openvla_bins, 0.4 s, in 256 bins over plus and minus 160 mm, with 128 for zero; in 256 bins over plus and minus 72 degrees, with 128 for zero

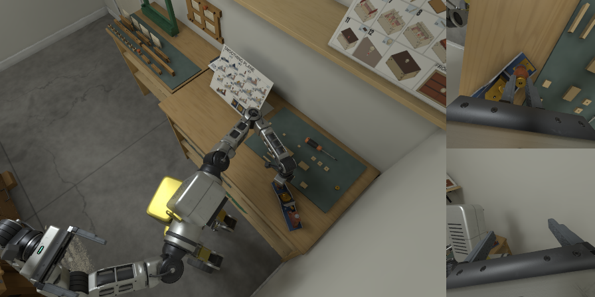R -321 280 601, 93 36 1, -31 82 -48, 110. L 294 167 1286, 7 46 88, 62 -72 33, 20. Base. Camera 1321, -7 -46 -88

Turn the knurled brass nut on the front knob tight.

128 128 128 128 128 128 255 128 128 128 127 123 119 70 128 128 128
